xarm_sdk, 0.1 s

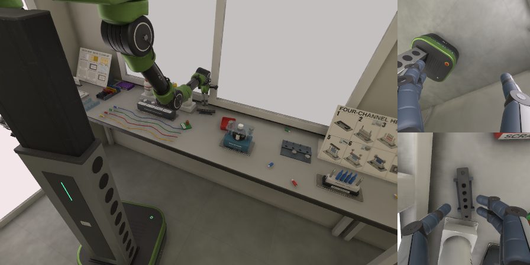R 672 -399 932, 0 -11 -99, -100 -5 0, 44, tips 0 -31 146, 12 30 146, -12 30 147. L 195 549 764, -4 -24 -97, 87 47 -15, 126, tips 0 75 145, 12 -74 147, -12 -74 147. Base. Camera -560 -560 1663, 77 13 -63, 19 -98 4
right.set_servo_cartesian([672.1, -398.9, 932.4, 179.8, -6.3, -87.3])
right.set_gripper_position(293)
right.move_thumb(0.0, -31.0, 145.6)
right.move_index(11.5, 29.6, 146.4)
right.move_middle(-11.5, 29.6, 146.6)
left.set_servo_cartesian([195.3, 548.7, 764.0, -171.1, 11.0, 120.4])
left.set_gripper_position(850)
left.move_thumb(0.0, 75.2, 145.4)
left.move_index(11.5, -74.1, 146.5)
left.move_middle(-11.5, -74.1, 146.5)
base.move(0.0, 0.0, 0.0)

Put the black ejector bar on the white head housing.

right.set_servo_cartesian([670.7, -399.8, 916.7, 179.7, -6.4, -87.3])
right.set_gripper_position(296)
right.move_thumb(0.0, -31.1, 145.8)
right.move_index(11.5, 30.0, 146.4)
right.move_middle(-11.5, 29.9, 146.7)
left.set_servo_cartesian([195.4, 548.6, 764.0, -171.1, 11.0, 120.4])
